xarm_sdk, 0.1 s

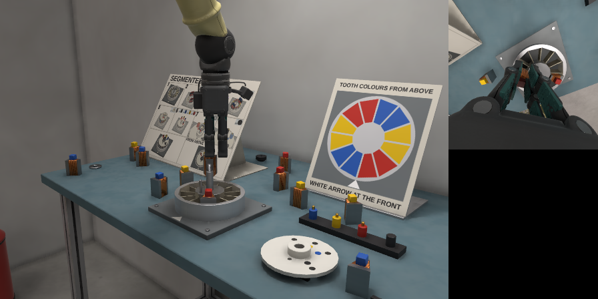R 696 -200 134, 1 0 -100, -70 -71 -1, 16. Base. Camera 92 -854 368, 67 70 -26, 72 -69 0
arm.set_servo_cartesian([696.0, -199.6, 134.5, -179.6, -0.1, -44.4])
arm.set_gripper_position(118)
base.move(0.0, 0.0, 0.0)

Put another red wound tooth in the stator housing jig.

arm.set_servo_cartesian([696.4, -199.8, 132.0, -179.9, -0.1, -44.4])
arm.set_gripper_position(0)
base.move(0.1, 0.0, 0.0)
